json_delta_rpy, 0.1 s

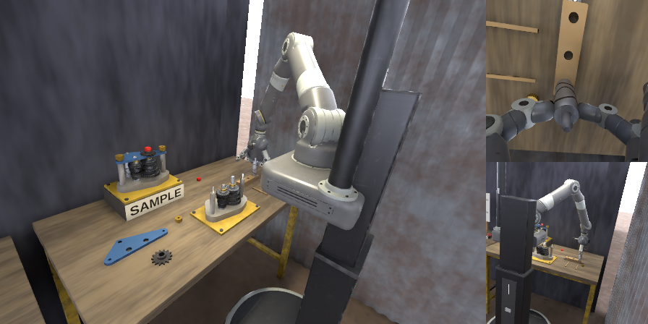R 507 -329 105, 4 0 -100, 99 10 4, 26, tips 0 -27 158, 30 108 170, 0 22 160, -30 104 172. Base. Camera -159 665 589, 56 -74 -37, -77 -63 9

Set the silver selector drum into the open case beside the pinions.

{"arm": {"position": {"x": 0.1, "y": -0.1, "z": 8.6}, "grip": 0.07, "ring": {"ring_x": 0.0, "ring_y": -1.3, "ring_z": 0.6}}}
